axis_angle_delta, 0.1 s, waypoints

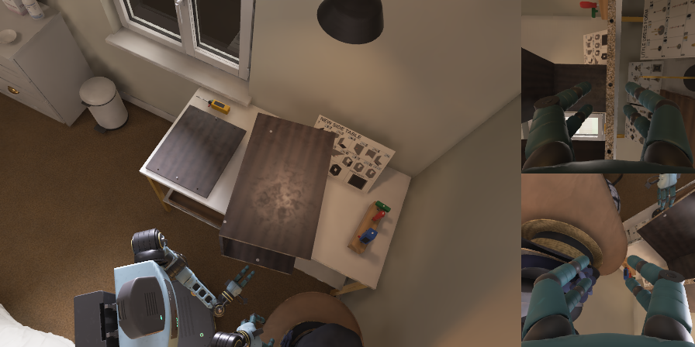R 403 -152 1248, 51 0 -86, -22 97 -13, 50, tips 19 -33 131, 19 33 131, -19 34 131, -19 -33 131. L 446 105 751, 82 57 1, 1 0 -100, 44, tips 19 30 131, 19 -30 131, -19 -31 131, -19 30 131. Base. Camera 311 -95 2448, 17 37 -91, 97 -23 8

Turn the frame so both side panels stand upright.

right position: 0.0 0.0 0.0; rotation: -0.01 0.34 -0.94 0.5; gripper: 5.0; thumb: 0.0 0.0 0.0; index: 0.0 0.0 0.0; middle: 0.0 0.0 0.0; ring: 0.0 -0.1 0.0
left position: 2.2 -0.7 -0.4; rotation: -0.45 0.61 -0.66 1.0; thumb: 0.0 0.0 0.0; index: 0.0 -0.1 0.0; middle: 0.0 0.0 0.0; ring: 0.0 0.0 0.0
base: 0.0 0.0 0.0
